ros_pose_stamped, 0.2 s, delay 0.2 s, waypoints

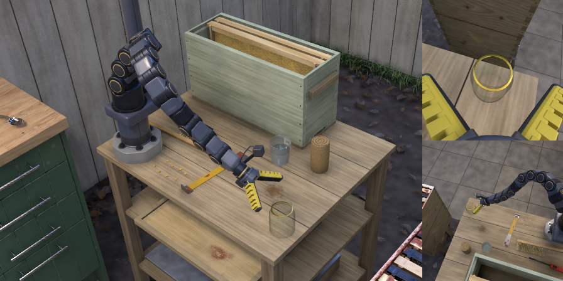R 565 7 119, 83 19 -53, 23 -97 0, 88. Camera 1282 -848 1178, -58 54 -61, 72 69 -8
pose: {position: {x: 0.5648, y: 0.0068, z: 0.1189}, orientation: {x: -0.869, y: -0.101, z: -0.482, w: 0.056}}
gripper: {position: 0.0881}

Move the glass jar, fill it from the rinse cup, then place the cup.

pose: {position: {x: 0.5789, y: 0.0065, z: 0.0589}, orientation: {x: -0.869, y: -0.100, z: -0.482, w: 0.057}}
gripper: {position: 0.0880}
